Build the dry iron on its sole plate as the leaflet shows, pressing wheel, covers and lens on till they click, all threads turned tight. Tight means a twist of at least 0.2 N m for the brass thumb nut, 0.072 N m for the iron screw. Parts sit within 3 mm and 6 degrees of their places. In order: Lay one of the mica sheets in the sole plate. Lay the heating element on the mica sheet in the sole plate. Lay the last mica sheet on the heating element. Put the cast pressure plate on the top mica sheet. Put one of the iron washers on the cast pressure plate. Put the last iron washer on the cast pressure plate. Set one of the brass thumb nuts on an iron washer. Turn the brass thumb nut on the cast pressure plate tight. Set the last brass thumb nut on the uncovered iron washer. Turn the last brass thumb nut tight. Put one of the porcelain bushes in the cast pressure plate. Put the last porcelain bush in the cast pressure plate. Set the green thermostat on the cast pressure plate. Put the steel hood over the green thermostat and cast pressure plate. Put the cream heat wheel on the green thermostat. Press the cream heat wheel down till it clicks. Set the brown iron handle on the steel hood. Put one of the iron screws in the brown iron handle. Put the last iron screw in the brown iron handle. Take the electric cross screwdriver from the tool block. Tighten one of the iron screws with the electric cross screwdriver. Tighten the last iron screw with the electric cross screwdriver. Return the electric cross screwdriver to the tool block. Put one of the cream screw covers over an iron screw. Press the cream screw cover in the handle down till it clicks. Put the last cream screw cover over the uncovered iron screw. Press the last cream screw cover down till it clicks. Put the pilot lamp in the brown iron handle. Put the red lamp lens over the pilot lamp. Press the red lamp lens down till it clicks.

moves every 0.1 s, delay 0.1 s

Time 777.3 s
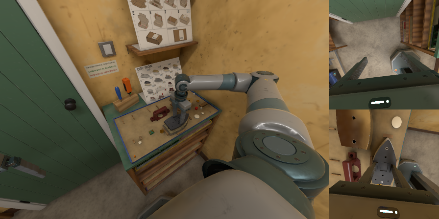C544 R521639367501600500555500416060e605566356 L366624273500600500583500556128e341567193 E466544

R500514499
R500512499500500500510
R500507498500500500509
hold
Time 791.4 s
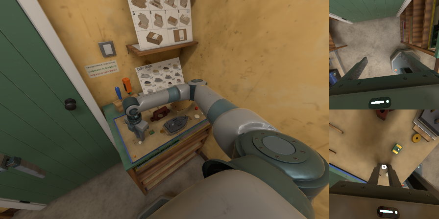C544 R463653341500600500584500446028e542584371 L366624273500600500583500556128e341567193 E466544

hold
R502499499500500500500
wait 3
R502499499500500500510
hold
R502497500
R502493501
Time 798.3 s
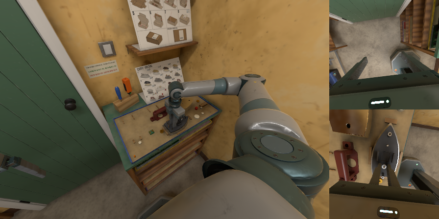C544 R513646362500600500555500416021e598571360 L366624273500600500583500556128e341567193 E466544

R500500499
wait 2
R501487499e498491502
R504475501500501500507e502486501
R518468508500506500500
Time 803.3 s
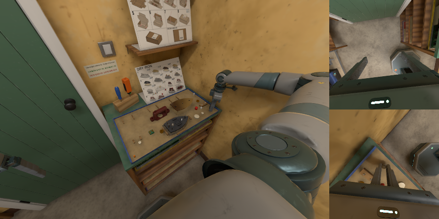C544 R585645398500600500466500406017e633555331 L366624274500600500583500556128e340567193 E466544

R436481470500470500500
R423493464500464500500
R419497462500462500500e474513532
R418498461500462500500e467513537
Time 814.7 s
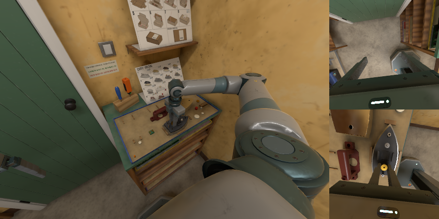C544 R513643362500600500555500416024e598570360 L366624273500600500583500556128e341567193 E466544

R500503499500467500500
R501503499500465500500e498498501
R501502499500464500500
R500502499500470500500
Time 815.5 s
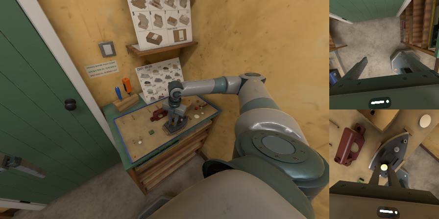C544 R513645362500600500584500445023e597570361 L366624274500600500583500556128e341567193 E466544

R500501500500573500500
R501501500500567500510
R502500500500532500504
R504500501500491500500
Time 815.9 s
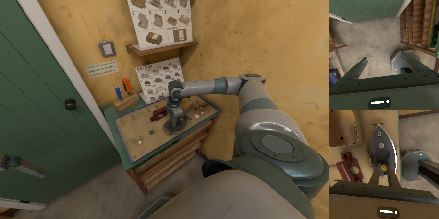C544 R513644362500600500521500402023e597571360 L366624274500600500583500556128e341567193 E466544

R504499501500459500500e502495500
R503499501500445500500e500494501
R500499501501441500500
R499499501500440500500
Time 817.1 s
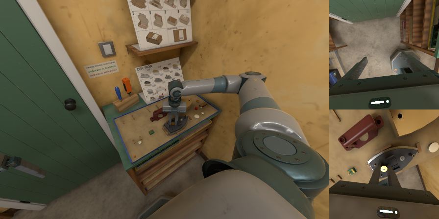C544 R513645363501600500599499489023e597569361 L366624273500600500583500556128e341567193 E466544

R502499498500573500500
R501499497500573500500
R501499497500573500500
R500499497501572500500e500503500
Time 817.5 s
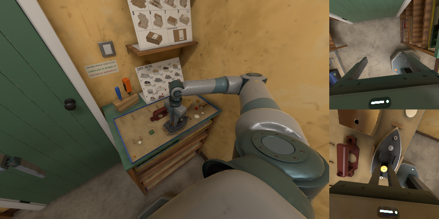C544 R514645362500600500561500421023e598570360 L366624273500600500583500556128e341567193 E466544

R500499497501572500500
R499499497500571500500
R499499497500556500500
R499499498500533500500
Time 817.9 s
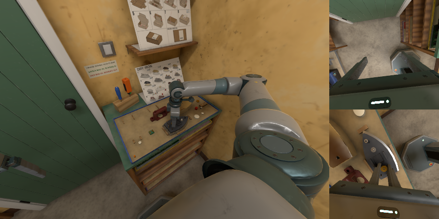C544 R514645362500600500483500402023e599572360 L366624273500600500583500556128e341567193 E466544

hold
hold
hold
hold
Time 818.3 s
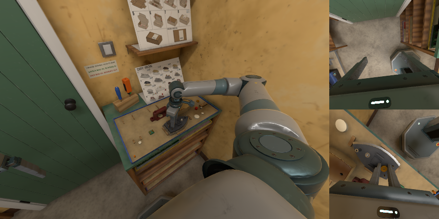C544 R514645361500600500455500411023e598572359 L366624273500600500583500556128e341567193 E466544

R500499500501477500510
R500499501500454501504
R500499502500436500500e500494502
R501499502500430500500
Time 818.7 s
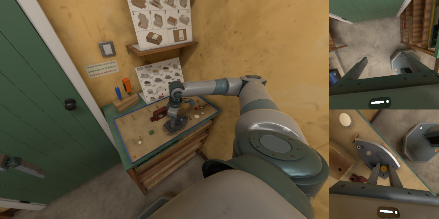C544 R514645362500600500474500404027e599572360 L366624273500600500583500556128e341567193 E466544

R500499501501429500500
R500499501500428500500
R499499501500427500500
R499499501500426500500
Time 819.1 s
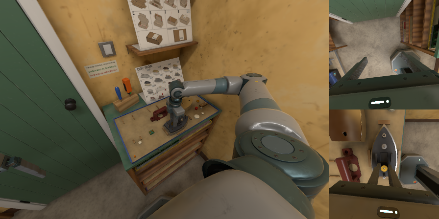C544 R514645362500600500552500414027e598570360 L366624273500600500583500556128e341567193 E466544

R498499501500425500500e496496503
R498499500500426500497
R499499500500459500500
R500499499501505501497
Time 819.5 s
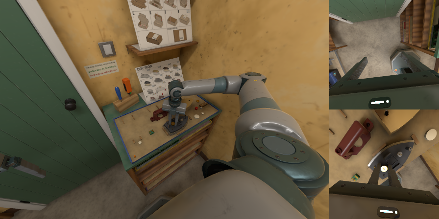C544 R513645363501600500598499482025e597569361 L366624273500600500583500556128e341567193 E466544

R501499499501546501500
R502499499501566501500e501501499
R502499498500572500500
R502499498500574500500
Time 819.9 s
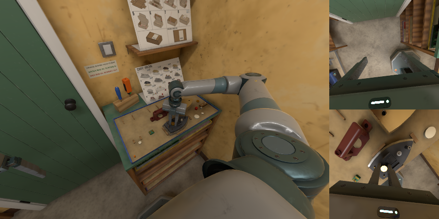C544 R513645363500600500591500458024e598570360 L366624273500600500583500556128e341567193 E466544

R502499497500574500500
R501499497500574500500
R501499497500574500500
R500499497500574500500e499504500
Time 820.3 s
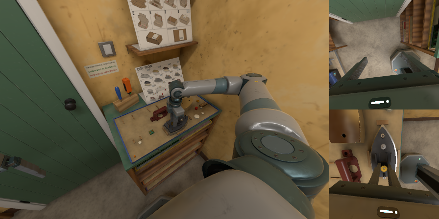C544 R514645362500600500529500404024e599571360 L366624273500600500583500556128e341567193 E466544

R500499497500561500504
R500499499500518500500
R501499500500474500500
R501499501500442500500
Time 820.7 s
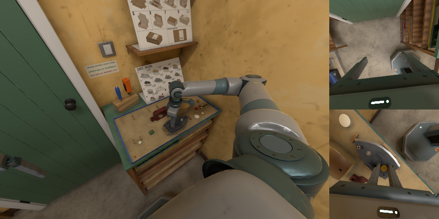C544 R514645362500600500463500407028e598572360 L366624273500600500583500556128e341567193 E466544

R501499501500430500500e499494502
R500500501500427500500
R499500501500426500500
R499499501500426500500
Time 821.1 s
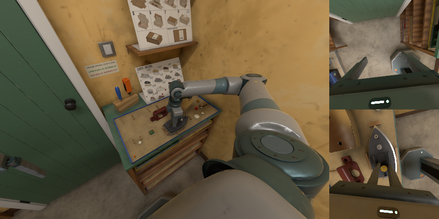C544 R514644362500600500533500405028e598570360 L366624273500600500583500556128e341567193 E466544

R498499501500426501500
R498499501500426501500
R498499500500427500497e496496503
R499499500501459500496
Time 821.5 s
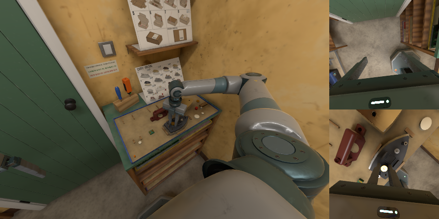C544 R513645363500600500593500462028e598570360 L366624273500600500583500556128e341567193 E466544

R501499499501506500500
R502499499500547500497
R502499498500567501500
R502499498500573500500
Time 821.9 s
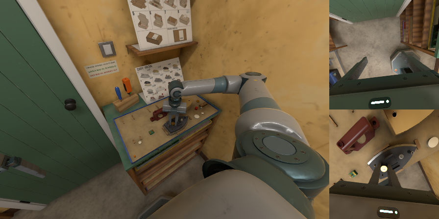C544 R513645363500600500597500477024e598569360 L366624273500600500583500556128e341567193 E466544

R502499497500573500500e501503499
R501499497500573500500
R501499497500572500500
R500499497500572500500
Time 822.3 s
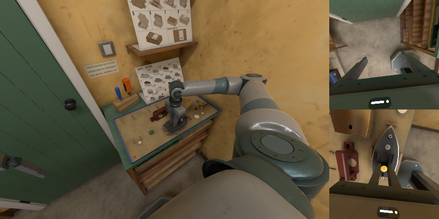C544 R514645362500600500548500412024e598571360 L366624273500600500583500556128e341567193 E466544

R500499497500572500500e498501501
R499499497500562500500
R499499498500540500500
hold
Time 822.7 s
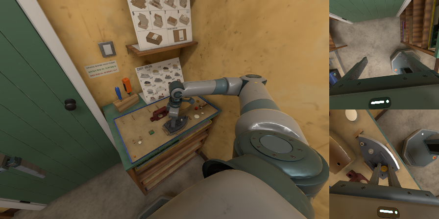C544 R514645362500600500470500404024e598572360 L366624273500600500583500556128e341567193 E466544

hold
hold
hold
R500499500500477501505
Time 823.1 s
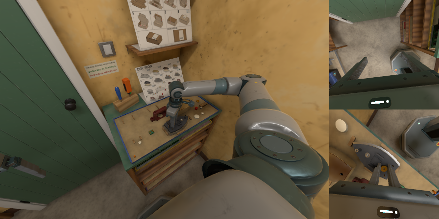C544 R514645361500600500455500411024e598572360 L366624273500600500583500556128e341567193 E466544

R500499501500454501504
R501499501500436500500
R501499501501430500500
R500499502501429500500
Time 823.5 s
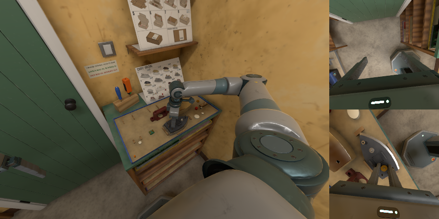C544 R514645362500600500493500400028e599571360 L366624273500600500583500556128e341567193 E466544

R500499502500428500500
R499499501500427500500e496495503
R499499501500426500500
R498499500500425500500
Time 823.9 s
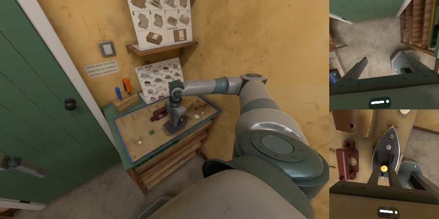C544 R514645363500600500568500427028e598570360 L366624273500600500583500556128e341567193 E466544

R498499500500426500497
R499499499500459500500
R500499500500505501497
R502499500501546501500e501500499
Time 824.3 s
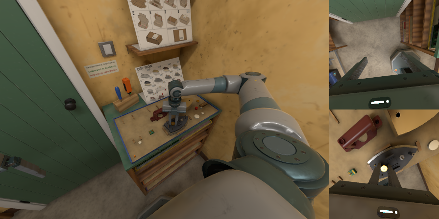C544 R513644363501600500600499496025e597569361 L366624273500600500583500556128e341567193 E466544

R502499499501566500500
R502499498500572500500
R502499497500574500500
R501499497500574500497
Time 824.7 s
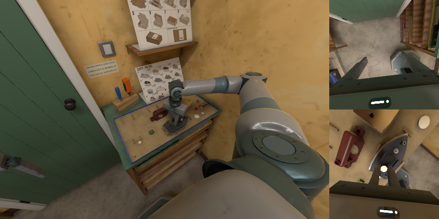C544 R514644363500600500580500440023e598570360 L366624273500600500583500556128e341567193 E466544

R501499497500574500496
R500499496500574500508e500503500
R499499497500574500500e498501501
R499499497500561500510
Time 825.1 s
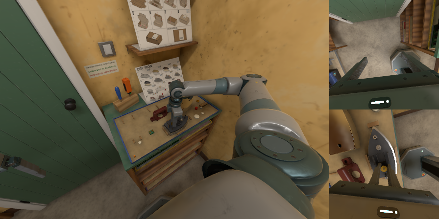C544 R514644362500600500509500400023e599571360 L366624273500600500583500556128e341567193 E466544

R499499499500518500505
R501499500500473500500
R501499501500442500500
R501499501500430500500
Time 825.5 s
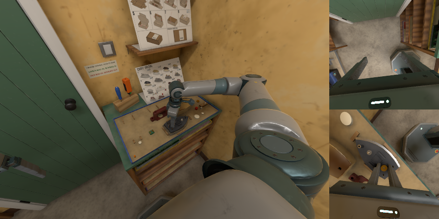C544 R514645362500600500474500404028e599571360 L366624273500600500583500556128e341567193 E466544

R500499501500427500500
R499499501500426500500e499496502
R499499501500426500500
R499500501500426500500
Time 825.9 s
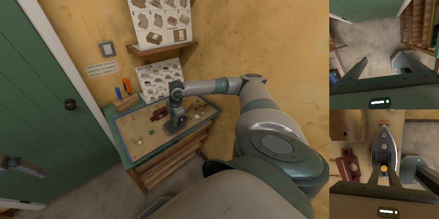C544 R514645362500600500552500415028e598571360 L366624273500600500583500556128e341567193 E466544

R498500501500426500500
R498499500500427501497
R499499500500460501496e497495502
R501499499500506500500
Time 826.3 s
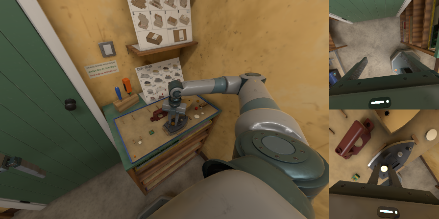C544 R513645363500600500598500482025e597570360 L366624273500600500583500556128e341567193 E466544

R502499499501547500497
R503499498500567500500
R502499498500573500500
R502499497500573500500
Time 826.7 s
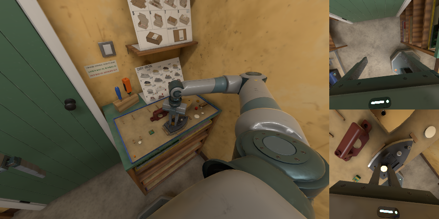C544 R513645363500600500591500458023e598569360 L366624273500600500583500556128e341567193 E466544

R501499497500572500500
R501499497500572500500e499502500
R500499497500572500500
R500499497500572500500
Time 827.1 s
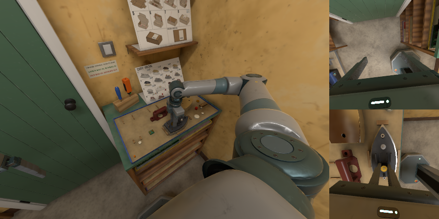C544 R514645362500600500530500404023e599571360 L366624273500600500583500556128e341567193 E466544

R500499497500562500500
R500499498500540500500
hold
R500499499500506500500
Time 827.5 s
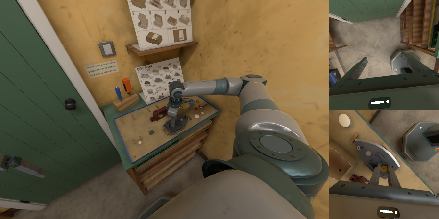C544 R514645361500600500460500408023e599572359 L366624273500600500583500556128e341567193 E466544

hold
hold
R500499500500477500505
R500499501500454500500
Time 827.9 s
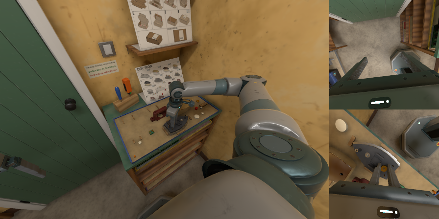C544 R514645361500600500455500411023e599572360 L366624273500600500583500556128e341567193 E466544

R501499501500436500500
R501499501500430500500e499494502
R501499501500429500500
R500499502500428500500
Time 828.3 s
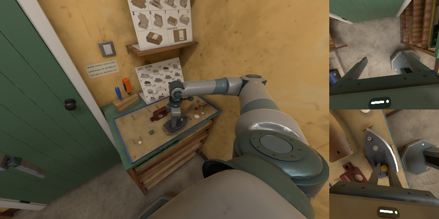C544 R514645362500600500513500401028e599571360 L366624273500600500583500556128e341567193 E466544

R499499502500428500500
R498499501500426501500
R498499500500425501500
R498499500500426501497e495494503
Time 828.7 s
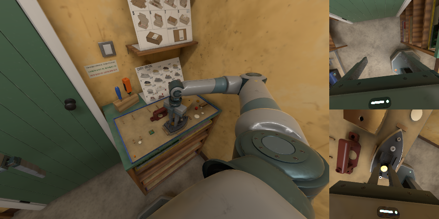C544 R514644363500600500582499443028e598570360 L366624273500600500583500556128e341567193 E466544

R499499499501459500500
R500499499501505500497
R502499499501545500500
R502499499500566500500
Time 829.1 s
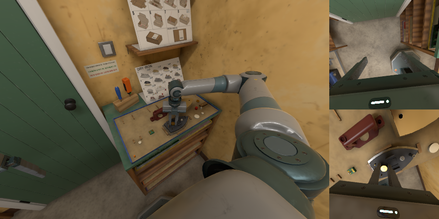C544 R513644363500600500600500493025e597568361 L366624273500600500583500556128e341567193 E466544

R502499498500573500500
R502499498500574500500
R502499497500574500500
R501499497500574500500e500501500
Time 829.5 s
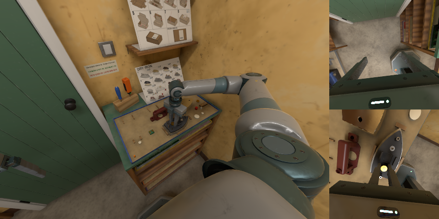C544 R514644363500600500566500425024e598570360 L366624273500600500583500556128e341567193 E466544

R501499497500575500500
R500499497500575500500
R500499497500560500504
R500499499500518500500
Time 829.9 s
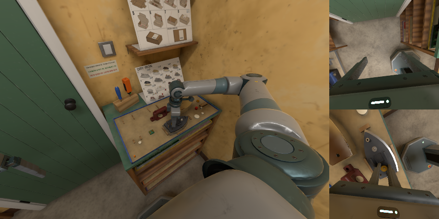C544 R514644362500600500487500401024e599571360 L366624273500600500583500556128e341567193 E466544

R500499500500473500500
R501500501500442500500
R501499501500430500500
R500499501500427500500e499495502
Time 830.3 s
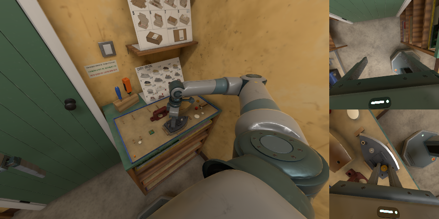C544 R514644362500600500492500400028e599571360 L366624273500600500583500556128e341567193 E466544

R499499501500426500500
R499499502501426500500
R499500501500426500500
R498499501500426501500
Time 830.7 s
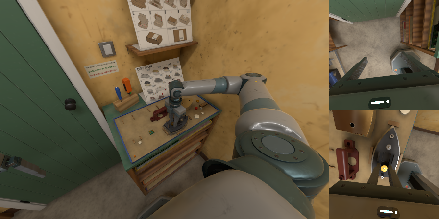C544 R514645363500600500569499427028e598570360 L366624273500600500583500556128e341567193 E466544

R498499500500427501497e498495502
R499499499500460501500
R501499499501506500497
R502499499500547500500
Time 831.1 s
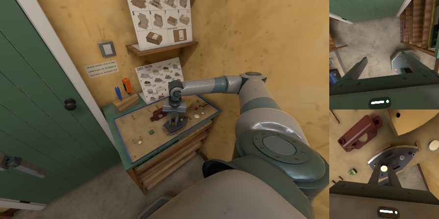C544 R513645363500600500600500496025e598569361 L366624273500600500583500556128e341567193 E466544

R502499499500567500500
R502499498500573500500
R502499498500573500500e499501500
R501499497500572500500
